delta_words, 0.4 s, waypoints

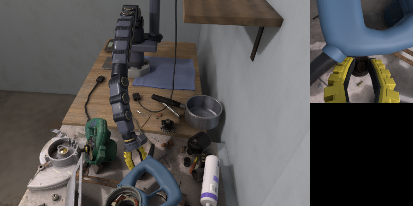R -44 666 477, 30 80 -52, -86 0 -51, 22. Camera 710, 1 64 77, 100 -2 0

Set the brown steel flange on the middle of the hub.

R left 9 up 23 away 16 close 3
